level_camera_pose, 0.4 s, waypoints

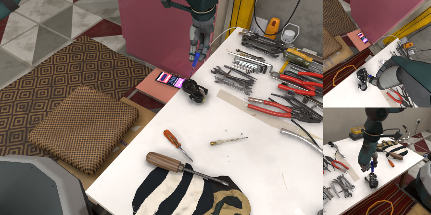R 103 544 649, -11 88 -45, 43 46 78, 0, tips 28 41 124, 18 60 107, 4 48 121. Camera 1086, 0 76 64, 100 0 0
R526636412489588455543546578000t500500500i500500500m500500500

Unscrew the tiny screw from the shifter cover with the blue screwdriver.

R525636414511587451518547587000t493503499m500498499
